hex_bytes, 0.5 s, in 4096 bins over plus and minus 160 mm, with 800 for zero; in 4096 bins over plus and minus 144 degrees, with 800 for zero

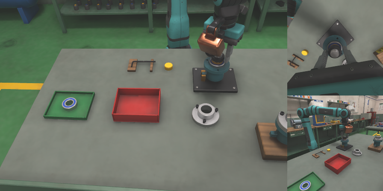R 210 544 678, 0 100 0, 80 0 -60, 49. Camera 662, -5 73 68, 100 7 0

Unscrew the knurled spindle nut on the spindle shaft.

7FE7FE8017FE7FFB558DD
